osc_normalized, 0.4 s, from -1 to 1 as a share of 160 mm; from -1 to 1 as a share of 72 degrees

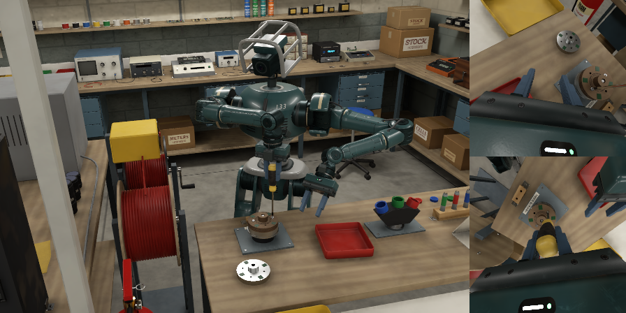R 453 110 256, 0 0 -100, 13 99 0, 29. L 487 250 159, 67 -23 -71, -32 -95 0, 50. Base. Camera 1789 441 962, -86 -30 -42, -32 95 -3

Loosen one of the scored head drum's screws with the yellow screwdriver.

[-0.003, 0.007, -0.035, 0.002, 0.000, -0.437, 1.00, 0.000, 0.000, 0.000, 0.000, 0.000, 0.000, 0.09, 0.000, 0.000, 0.000]
